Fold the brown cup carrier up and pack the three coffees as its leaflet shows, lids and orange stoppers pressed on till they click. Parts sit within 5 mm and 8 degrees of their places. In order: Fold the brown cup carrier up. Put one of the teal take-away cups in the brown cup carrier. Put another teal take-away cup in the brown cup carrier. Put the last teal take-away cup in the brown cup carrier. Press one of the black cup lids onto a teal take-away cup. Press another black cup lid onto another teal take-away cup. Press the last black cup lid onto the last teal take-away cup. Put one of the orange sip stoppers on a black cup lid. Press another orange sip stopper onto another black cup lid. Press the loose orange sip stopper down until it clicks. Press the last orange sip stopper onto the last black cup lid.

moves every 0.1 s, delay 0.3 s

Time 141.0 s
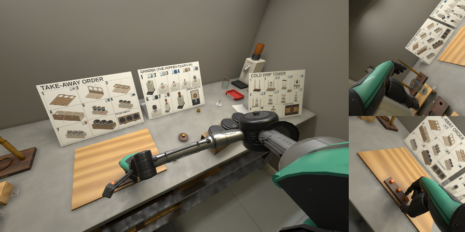C540 R461634315500600500429500570016t515525625i515568625m506543574r490540566l479539560e561567316 L367582270478588542505544410096t515510624i521396625m504396625r488395622l472398604e414587163 E474536

hold
Rt501505499i500498500
Rt501507499i500496500
Rt500506500
Ri500496500
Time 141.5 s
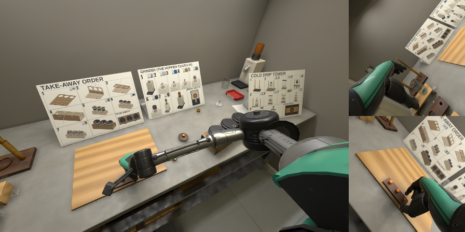C540 R461634316500600500429500570016t515525625i515568625m506543574r490540566l479539560e561567316 L367582270478588542505544410096t515510624i521396625m504396625r488395622l472398604e414587162 E474536

Rt500503500i500496500
Rt500504500i500496500
Rt500504500i500496500
Rt500504500i500496500
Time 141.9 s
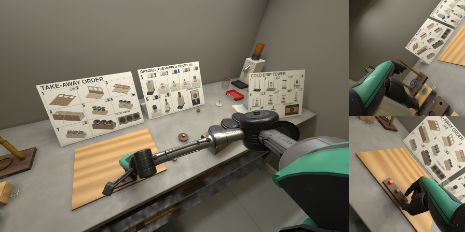C540 R461634316500600500429500570007t515532624i516564625m506543574r490540566l479539560e561567316 L367582270478588542505544410096t515510624i521396625m504396625r488395622l472398604e414587162 E474536

Rt500499500i501495500
Rt501505498i501496498m500500499
Rt501511496i501491496m500500497r500500497l500500498
Rt502516494i502488495
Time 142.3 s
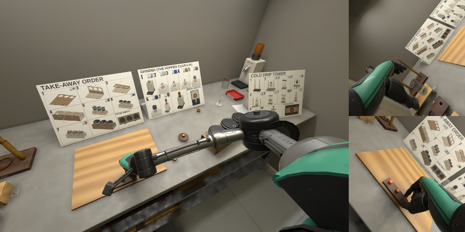C540 R461634316500600500429500570002t515535625i515560626m506543574r490540566l479539560e561567316 L367582270478588542505544410096t515510624i521396625m504396625r488395622l472398604e414587163 E474536

R500499500t501514495m500500497r500500497l500500497
R500495500t501513496m500500497r500500497
R500490500m500500497r500500497l501501498
R501482502501500500500m500500497r500500497l501501498e502490504
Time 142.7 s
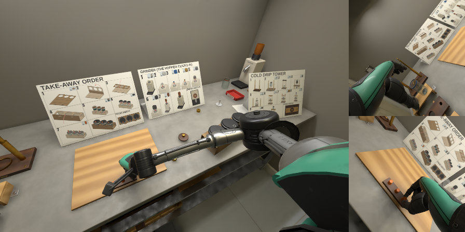C540 R461634316500600500429500570000t515537624i516559625m506543572r490540564l479539558e561567316 L367582270478588542505544410096t515510624i521396625m504396625r488395622l472398604e414587162 E474536

R503475506503499500500e505485505
R510468517506497501500m500500497r500500497l500500498e516481504
R517462527510494502500e528476502
R522460533512493503500m500500497r500501498l500500498
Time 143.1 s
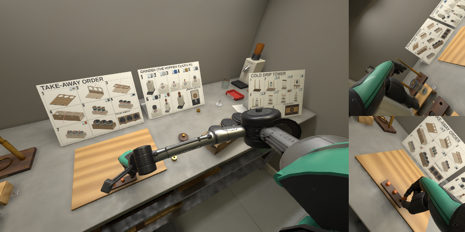C540 R462628316500600501429499570000t515537624i516559625m506544568r490540560l479540555e562565317 L367582270478588542505544410096t515510624i521396625m504396625r488395622l472398604e414587162 E474536

R524461535512493504500
R526464535512493504500
R527465535512493503500m500501498r499501499l500501499
R529466535511494503500
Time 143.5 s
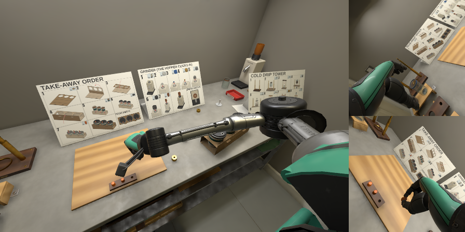C540 R469613328496599515424487563000t515537624i516559625m506544565r491541558l479540553e572556317 L367582270478588542505544410096t515510624i521396625m504396625r488395622l472398604e414587162 E474536

R531467536510495504500
R534470535509496504500r500501499l500501499
R536472535509497504500
R539475534507498503500
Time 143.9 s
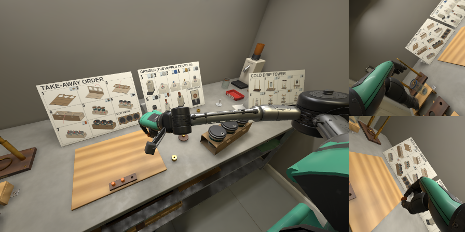C540 R480599343489595531419473553000t515537624i516559625m507545563r490542557l478541552e588548312 L367582270478588542505544410096t515510624i521396625m504396625r488395622l472398604e414587162 E474536

R543479532505500502500
R547483529503502501500
R549489527502504501500
R551493525500506500500
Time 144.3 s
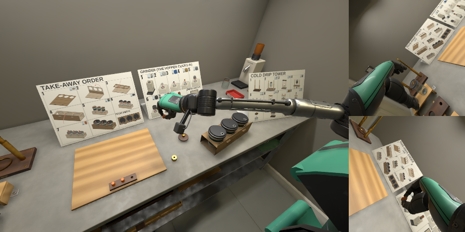C540 R495588358483590541419464546000t515537624i516559625m507545563r490542556l478542551e601542302 L367582270478588542505544410096t515510624i521396625m504396625r488395622l472398604e414587163 E474536

R552496523498507499500
R553498521497508499500
R554500520497509499500
R554503519496510499500
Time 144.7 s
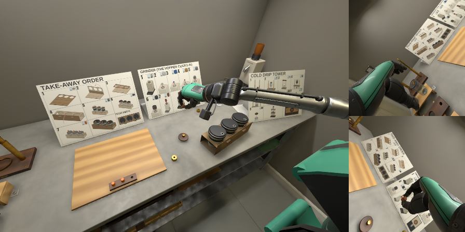C540 R515583369485589543422462550000t515537624i516559625m507545563r490542556l478542551e610538291 L367582270478588542505544410096t515510624i521396625m504396625r488395622l472398604e414587163 E474536

R554504517495510499500e508500486
R554506516493511499500
R554508514493511499500
R555510513492512499500
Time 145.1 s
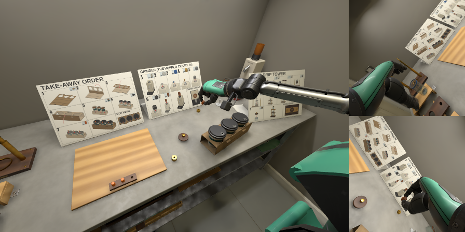C540 R537584377491591540429466562000t515537624i516559625m507545563r490542556l478542551e615535282 L367582270478588542505544410096t515510624i521396625m504396625r488395622l472398604e414587163 E474536

R555513511491512499500
R555515510490513499500
R554517509490514500500
R553519507490514501500
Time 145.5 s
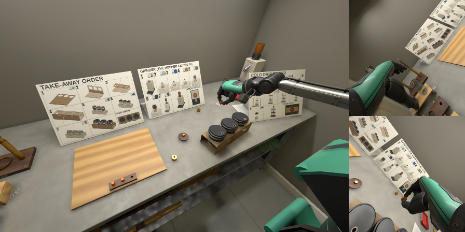C540 R560587382498595531440474576000t515537624i516559625m507545563r490542556l478542551e617534277 L367581270478588542505544410096t515510624i521396625m504396625r488395622l472398604e414586162 E474536

R552522505489514501500
R550524504488514501500
R546525502489514502500
R535521501492511502500t502513496r500501500
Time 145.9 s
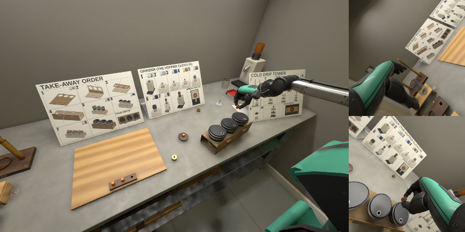C540 R583595385501599516456486589000t515537624i516559625m507545563r490542556l478542551e617534277 L367581270478588542505544410096t515510624i521396625m504396625r488395622l472398604e414586162 E474536

R523517500495507501500
R512510499497503500500
hold
R500500500
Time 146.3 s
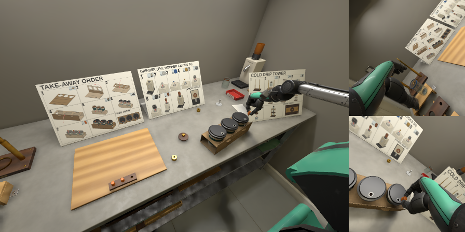C540 R599604385500600502472498596000t515537624i516559625m507545563r490543556l478542551e616535280 L367581270478588542505544410096t515510624i521396625m504396625r488395622l472398604e413586162 E474536

hold
R500500500500501500500
hold
hold
R495502503
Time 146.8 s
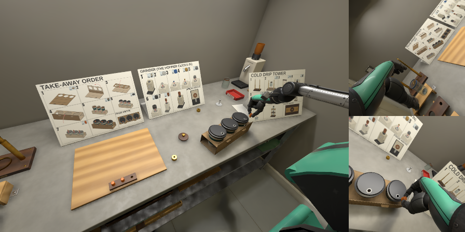C540 R601606385500600500474500596000t516537624i516559625m507545563r490543556l478542551e616536282 L367581270478588542505544410096t515510624i521396625m504396625r488395622l472398604e414586162 E474536

R491505505
R490508505
R493509504
R496506502
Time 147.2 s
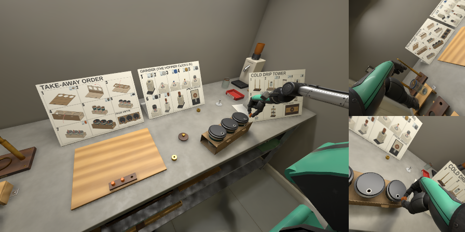C540 R601607385500600500475500597000t516537624i516559625m507545563r490543556l478542551e615536282 L367581270478588542505544410096t515510624i521396625m504396625r488395622l472398604e414586162 E474536

hold
hold
R499500499
R498502499
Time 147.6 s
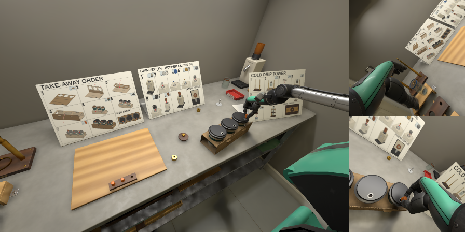C540 R598610387500600500474500597000t516537624i516559625m507545563r490543556l478542551e614537284 L367581270478588542505544410096t515510624i521396625m504396625r488395622l472398604e414586162 E474536

R499504499
R500505500
R500504500
R500504500
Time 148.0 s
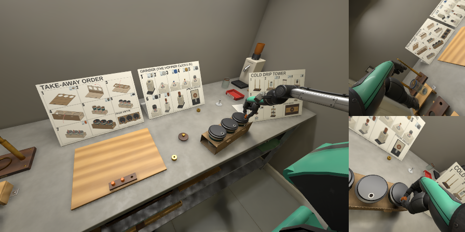C540 R597610387500600500474500597000t516537624i516559625m507545563r490543556l478542551e614537284 L367581270478588542505544410096t515510624i521396625m504396625r488395622l472398604e414586162 E474536

hold
hold
hold
R499501500
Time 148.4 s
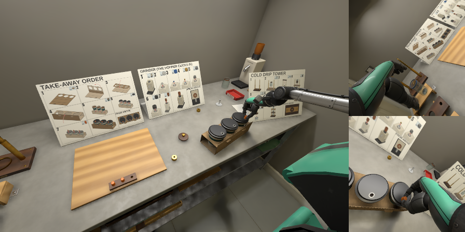C540 R597612387500600500475500597000t516537624i516559625m507545563r490543556l478542551e614537285 L367581270478588542505544410096t515510624i521396625m504396625r488395622l472398604e414586163 E474536

R499498500
R501498500
R502499501
R502500501
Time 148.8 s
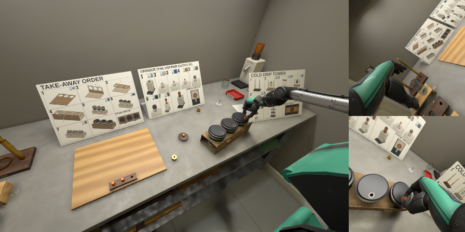C540 R597612387500600500475500597000t516537624i516559625m507545563r490543556l478542551e614537285 L367581270478588542505544410096t515510624i521396625m504396625r488395622l472398604e414586163 E474536

R500502500
R500503500
R499503500
R500502500
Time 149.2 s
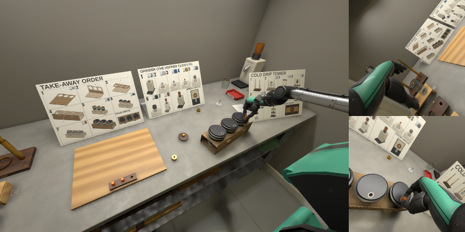C540 R598611387500600500474500597000t516537624i516559625m507545563r490543556l478542551e614537285 L367581270478588542505544410096t515510624i521396625m504396625r488395622l472398604e414586162 E474536

hold
hold
hold
Rt501506498i500494498
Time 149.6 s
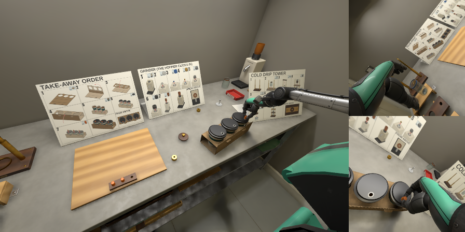C540 R598612387500600500474500597000t516537624i516559625m507545563r490543556l478542551e614537285 L367581270478588542505544410096t515510624i521396625m504396625r488395622l472398604e414586162 E474536

R500499500t500499500i500499500
R500498500i500501500
R500496500t500499500i500501500
R500492499t500498500i500502500
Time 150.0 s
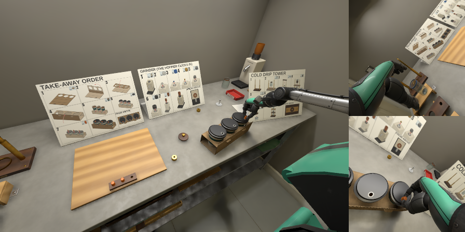C540 R598613387500600500474500597001t516536624i516560625m507545563r490543556l478542551e614537285 L367581270478588542505544410096t515510624i521396625m504396625r488395622l472398604e414586162 E474536

R500488497t500497500i500503500
R503490485t500490500i500509500m500499504r500498503l500498503
R506495474t500485500i500514500r500497504l500499503e512495476
R505499479t500484500i500515500m500500506r500498506l501498506
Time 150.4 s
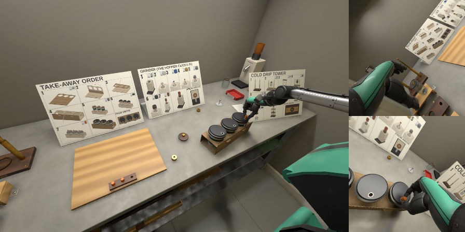C540 R598610387500600500474500597005t515534624i516562625m507545563r490543556l478542551e614537284 L367581270478588542505544410096t515510624i521396625m504396625r488395622l472398604e414586162 E474536

R502500492t500489500i500509500m500500506l500499504
R500503499i499504500m500500506l500500503
R500506501m500500505r500500502l500500502
Rr500500502
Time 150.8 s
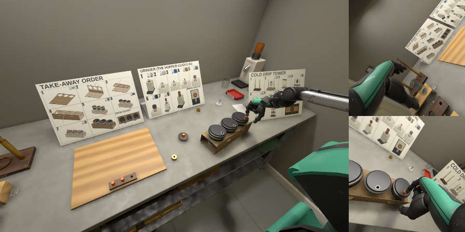C540 R599608380500600501474499597028t515518624i516577625m507544568r490540561l478540556e617535277 L367581270478588542505544410096t515510624i521396625m504396625r488395622l472398604e413586163 E474536

R500501500r500500502
Rr500500502l501500501
hold
hold
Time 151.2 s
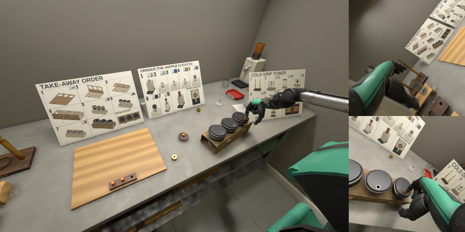C540 R599609379500600500474500597032t515514624i515579625m507544574r490540564l478540558e617535277 L367581269478588542505544410096t515510624i521396625m504396625r488395622l472398604e414586162 E474536

R500499500l500499501
R500497500
R501497500
R501499500
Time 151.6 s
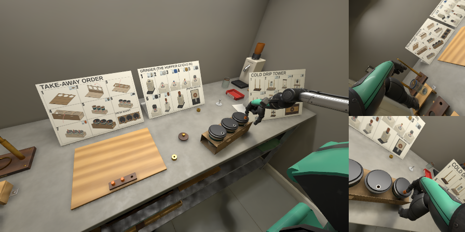C540 R599609379500600500474500597032t515514624i515579625m507544574r490540566l479540559e617535277 L367581270478588542505544410096t515510624i521396625m504396625r488395622l472398604e414586162 E474536

R501503499
R501506499
R502508498
R502510497
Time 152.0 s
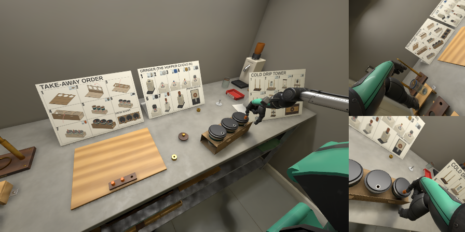C540 R600609379500600500474500597032t515514624i515579625m507544574r490540566l479539560e617535277 L367581269478588542505544410096t515510624i521396625m504396625r488395622l472398604e413586162 E474536

R502510497
hold
hold
R501504500
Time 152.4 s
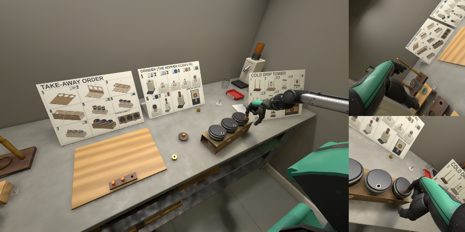C540 R600610380499600502474498597033t515514624i515580625m507544574r490540566l479539560e618535277 L367581270478588542505544410096t515510624i521396625m504396625r488395622l472398604e414586163 E474536

R501499501
R500495502
R498490502i501499501
R490483500501498499500
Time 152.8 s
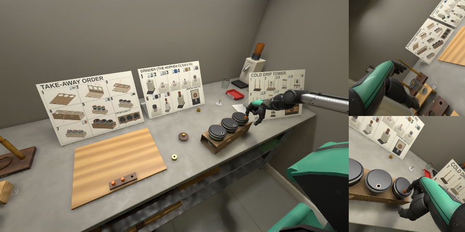C540 R600610379499600502474498597033t515514624i515580625m507544574r490540566l479539560e618535277 L367581270478588542505544410096t515510624i521396625m504396625r488395622l472398604e414586163 E474536

R480477499504495498500
R466475499507492498500i500500499
R455476499509490498500
R449478499509489499500
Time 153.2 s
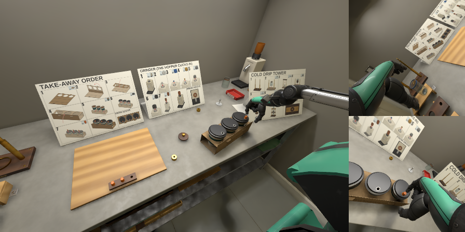C540 R597605379501600502472498596032t515514624i516579626m507544574r490540566l479539560e618534276 L367581269478588542505544410096t515510624i521396625m504396625r488395622l472398604e413586162 E474536

R448479498510488499500
R447481497510488499500e500504502
R447482496510489500500
R447482497510489501500
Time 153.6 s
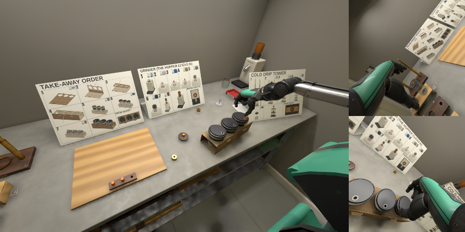C540 R579595379502599515459488590032t515514624i516579625m507544574r490540566l479539560e618533274 L367581269478588542505544410096t515510624i521396625m504396625r488395622l472398604e413586162 E474536

R447485495509489501500
R446485494509489501500
R446486493509489501500
R447488492508490501500
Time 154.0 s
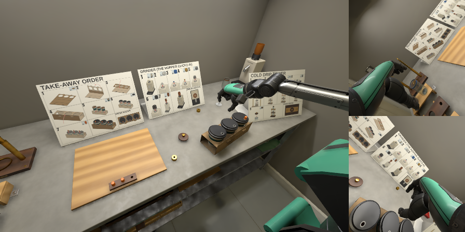C540 R557588379499596529445475580032t515514624i516579625m507544574r490540566l479539560e618534276 L367581270478588542505544410096t515510624i521396625m504396625r488395622l472398604e414586163 E474536

R447489491507490502500
R447491489506491502500
R447494486505492501500
R448499482504494501500
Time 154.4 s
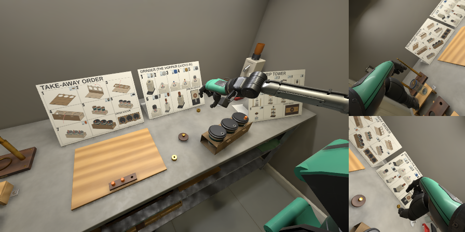C540 R535582376493592540435466567032t515514624i516579625m507544574r490540566l479539560e616535281 L367581270478588542505544410096t515510624i521396625m504396625r488395622l472398604e414587162 E474536

R449503478502495501500
R450507475500497500500
R452509473499498500500e478505527
R453511472498498500500
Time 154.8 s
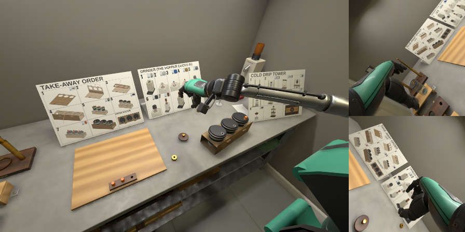C540 R513580370487589545429461558032t515514624i516579625m507544574r490540566l479539560e611537290 L367581270478588542505544410096t515510624i521396625m504396625r488395622l472398604e414586162 E474536

R455512471497499499500
R456516468496500499500
R457516467496501499500
R460519466495501498500
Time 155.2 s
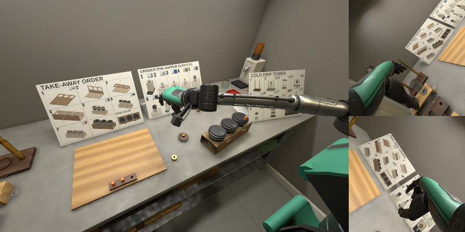C540 R493584358486590542427462556032t515514624i516579625m507544574r490540566l479539560e602540301 L367581270478588542505544410096t515510624i521396625m504396625r488395622l472398604e414586162 E474536

R462521465493502498500e459513522
R465524464492504498500e457514519
R467524464492505498500e455515516
R470528462491505497500e456518512
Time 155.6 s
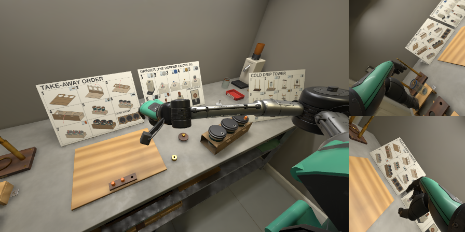C540 R476592345489593536427468560032t515514624i516579625m507544574r490540566l479539560e588546312 L367581270478588541505544410096t515510624i521396625m504396625r488395622l472398604e414586162 E474536

R473529462490506497500e457520508
R477531462489507497500e460521503
R480534462488508498500e463523499
R484535463487508498500e470523496
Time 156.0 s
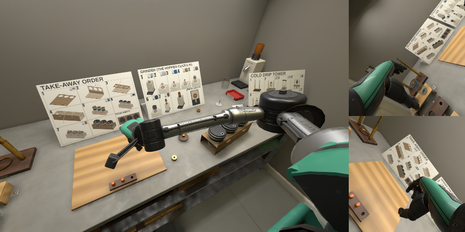C540 R463603329494597525430478568032t515514624i516579625m507544574r490540566l479539560e569552319 L367582270478588541505544410096t515510624i521396625m504396625r488395622l472398604e414587162 E474536

R489535466488508498500e475523493
R493528476491506499500e484518493
R497521484494504500500e491513495
R499511492497502500500
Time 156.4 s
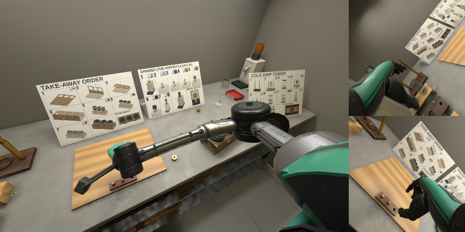C540 R456617313499600508438494578032t515514624i516579625m507544574r490540566l479539560e554562319 L367582270478588541505544410096t515510624i521396625m504396625r488395622l472398604e414587163 E474536

R500504497499501500500
hold
hold
hold
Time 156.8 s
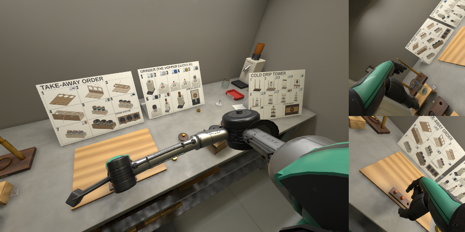C540 R455625307500600500442500582032t515514624i516579625m507544574r490540566l479539560e549567317 L367581270478588542505544410096t515510624i521396625m504396625r488395622l472398604e414586162 E474536

R498508509t500506500i500495500
R496516516t500511500i500489500
R497521514t500505500i500495500l500500499
R499521507t501518496i502484496m500500497r500500498l500501498
R500514502t500502500i500498500m499500500r500500501l500501500
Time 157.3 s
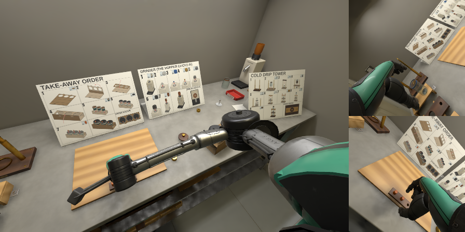C540 R454627309500600500443500582028t515517624i515576625m507544574r490540566l479539560e549568317 L367581270478588542505544410096t515510624i521396625m504396625r488395622l472398604e414586163 E474536

R500505500t500505499i500495499r499500500l501500500
Rt501516495i501484495m500500498r500500498l501500498
Rt500500501i500501500m500500501r500500501l501500500
Rt500502500i500499501m500500498r500500498l500500498
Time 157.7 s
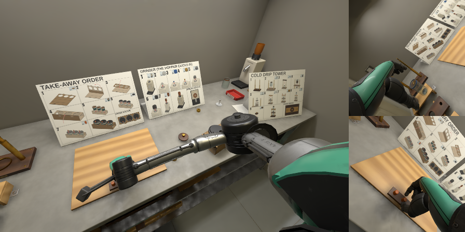C540 R453634312500600500443500582011t516529623i516566624m506544573r490540566l478539559e549570316 L367581270478588542505544410096t515510624i521396625m504396625r488395622l472398604e414586162 E474536

Rt500505499i500496500m500500497r500500497l500500497
R500499500t501510497i501491498m500500497r500500497l500500497
R500495500t501509498i501492498m500500497r500500497l501501498
R500490500i501492498m500500497r500500497l501501498
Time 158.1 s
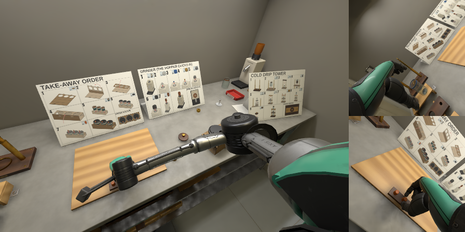C540 R453634312500600500443500582005t516533623i516561624m506544572r490540564l479539558e549570315 L367581270478588542505544410096t515510624i521396625m504396625r488395622l472398604e414586162 E474536

R501483502501499500500l500501498
R502476506502498501500t500509497i501491497m500500497r500501497l500500498e505486506
R507467517507495501500i501491497m500500497l500500498
R513461527511492502500m500500497r500501498l500501498
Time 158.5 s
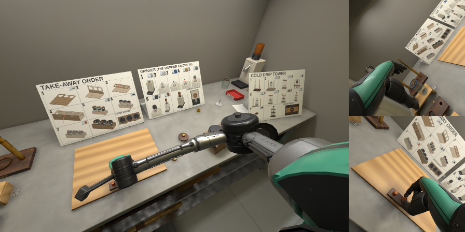C540 R453631312500600500442500582000t516536623i516559624m506544568r490540560l479540554e549570316 L367581270478588542505544410096t515510624i521396625m504396625r488395622l472398604e414586162 E474536

R518460533513490503500m500501497
R521461534513490504500
R525463535513490504500r499501499e543473499
R528465535512491504500
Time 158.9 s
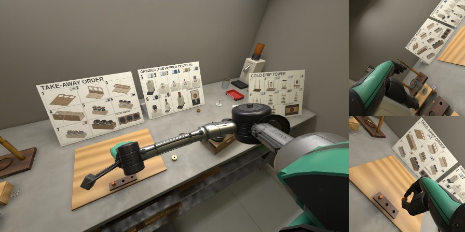C540 R457617320497599512436489576000t515536623i516559624m506544564r490541557l478541552e555563319 L367582270478588542505544410096t515510624i521396625m504396625r488395622l472398604e414587163 E474536

R531468535511493503500
R534470534509494503500
R537473534508495503500
R539475533507496504500
